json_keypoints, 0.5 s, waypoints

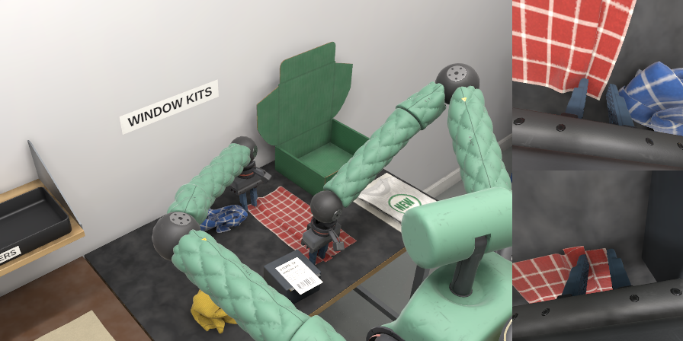R 550 -103 16, 10 1 -99, -1 100 1, 28. L 869 -99 15, -12 0 -99, -1 100 0, 28. Base. Camera -289 776 1223, 63 -50 -59, -62 -78 -2
{"right": {"points": [537.6, -104.0, 135.2, 549.9, -127.2, 15.7, 549.3, -79.2, 15.9]}, "left": {"points": [882.8, -98.7, 134.1, 868.2, -74.5, 15.0, 868.9, -122.8, 14.9]}, "base": [0.0, 0.0, 0.000]}

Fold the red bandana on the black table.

{"right": {"points": [536.7, -107.6, 134.7, 550.0, -136.0, 15.3, 549.2, -78.0, 15.5]}, "left": {"points": [882.9, -102.6, 133.5, 868.3, -73.1, 14.5, 869.1, -131.5, 14.2]}}
